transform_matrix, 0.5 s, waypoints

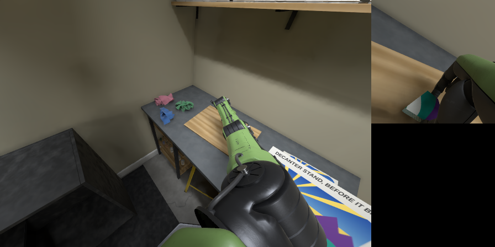R 424 -712 57, -4 0 -100, -21 -98 1, 24, tips 15 20 124, 15 73 125, 6 45 63, -10 42 56. Base. Head -40 45. Camera 111 -57 690, 54 -45 -71, -64 -77 0
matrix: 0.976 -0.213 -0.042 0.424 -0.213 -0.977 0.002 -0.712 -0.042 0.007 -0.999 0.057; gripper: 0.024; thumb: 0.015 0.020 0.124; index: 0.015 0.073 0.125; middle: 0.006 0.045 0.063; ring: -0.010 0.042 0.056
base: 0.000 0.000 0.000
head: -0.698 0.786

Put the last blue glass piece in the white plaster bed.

matrix: 0.997 -0.024 0.072 0.410 -0.003 -0.962 -0.271 -0.805 0.076 0.270 -0.960 0.109; gripper: 0.008; thumb: 0.015 0.031 0.122; index: 0.016 0.062 0.123
head: -0.695 0.786
